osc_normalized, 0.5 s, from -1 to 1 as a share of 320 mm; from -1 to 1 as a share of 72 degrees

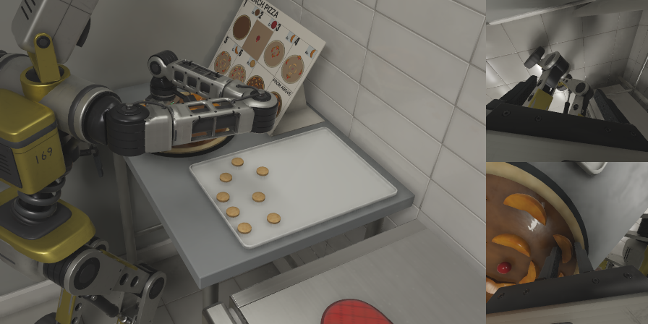R 290 -106 889, -12 -4 -99, -96 -26 13, 30. L 212 164 682, -6 -23 -97, 59 -79 16, 110. Base. Camera -603 -869 1722, 68 39 -62, 52 -85 4

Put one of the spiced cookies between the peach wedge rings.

[0.040, -0.193, 0.123, -0.006, -0.039, -0.181, 0.46, 0.000, 0.000, 0.000, 0.000, 0.000, 0.000, -1.00, 0.000, 0.000, 0.000]
